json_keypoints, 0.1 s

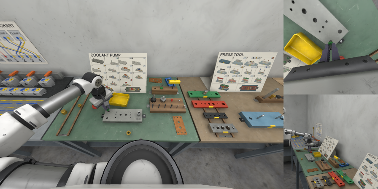R 583 223 70, 0 -1 -100, -79 61 0, 9. Base. Head 0 49. Camera 248 0 576, 66 0 -75, 0 -100 0
{"arm": {"points": [582.9, 224.2, 189.6, 594.4, 214.7, 69.7, 571.7, 232.3, 69.6]}, "base": [0.0, 0.0, 0.000], "head": [0.001, 0.850]}

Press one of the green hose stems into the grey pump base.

{"arm": {"points": [583.3, 222.5, 189.9, 591.4, 216.5, 69.9, 575.6, 228.7, 69.9]}, "base": [-0.2, 0.0, 0.000]}
